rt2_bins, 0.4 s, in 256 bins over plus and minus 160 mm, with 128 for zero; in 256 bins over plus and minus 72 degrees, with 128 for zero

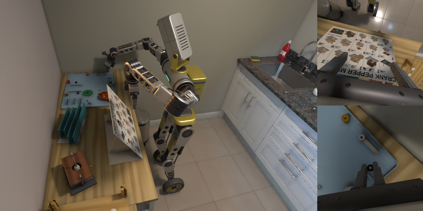R 464 -586 72, 31 -21 -93, -56 -83 0, 16. L 364 174 344, 0 0 -100, 0 100 0, 110. Base. Camera 505 1008 1047, -25 -71 -66, -96 26 8

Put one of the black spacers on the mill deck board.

0 128 128 181 128 128 128 255 128 128 128 128 128 128 0 128 128 128
